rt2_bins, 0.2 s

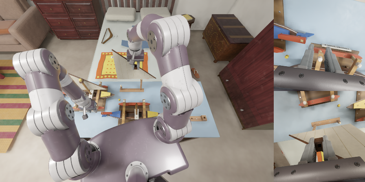R 473 -164 368, 0 -1 -100, 31 95 -1, 21. L 360 191 158, 0 0 -100, 30 95 0, 30. Base. Head -18 60. Camera 8 -20 907, 47 -16 -87, -31 -95 0

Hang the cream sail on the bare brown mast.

0 95 143 132 128 128 128 255 128 128 128 128 128 128 174 128 128 128 128 128
